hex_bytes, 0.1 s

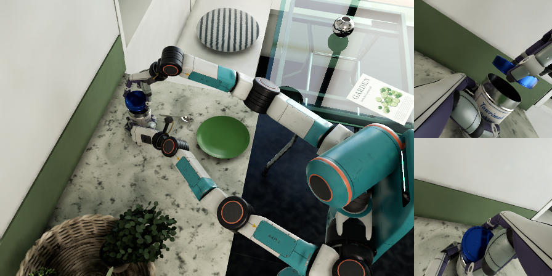R -214 1046 962, -17 95 -25, -82 0 57, 78, tips 17 1 123, 24 95 122, 6 93 123, -8 29 65, -17 31 57. L -214 1148 955, -18 34 92, 98 0 19, 70, tips 17 -4 123, 22 -90 123, 5 -88 123, -12 -87 120, -28 -85 106. Camera 1210, 2 80 61, 100 -3 0

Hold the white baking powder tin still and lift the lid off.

8048027EB80080080052E800800800800800800800800800800800800800800800800800800800800800665800800800800800800800800800800800800800800800
